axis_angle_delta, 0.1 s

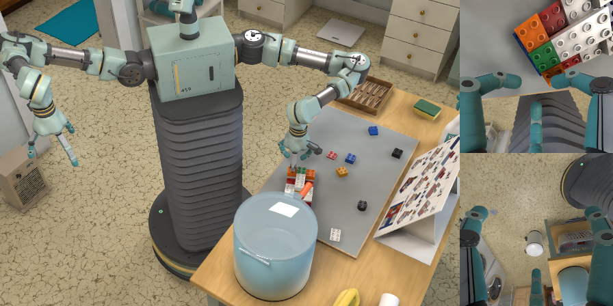R 321 -477 340, 0 0 -100, 0 100 0, 142, tips 0 -82 147, 71 41 147, -71 41 147. L 354 282 78, 0 0 -100, 88 -47 0, 45, tips 0 30 133, 27 -16 133, -26 -15 132. Base. Camera 1474 -262 1426, -66 18 -73, 28 96 -1

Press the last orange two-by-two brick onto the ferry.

right position: 0.0 -0.1 0.0
left position: 0.0 -0.1 -1.0; rotation: 0.22 -0.05 0.97 0.7; gripper: 4.5; thumb: 0.0 0.0 0.0; index: 0.0 -0.1 0.0; middle: 0.0 0.0 0.0
base: 0.0 0.0 0.0
